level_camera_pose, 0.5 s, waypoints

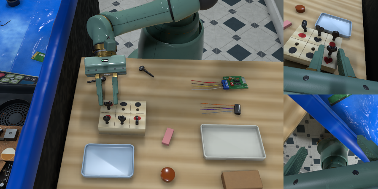R -182 517 825, 0 100 0, -82 0 57, 110. L -80 662 488, 9 50 -86, -100 2 -9, 29. Camera 721, 1 79 61, 100 -2 0
R455629456500600500418500557110 L480666372509550414400502491029

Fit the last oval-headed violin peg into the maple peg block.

L480663373510553416401501489029
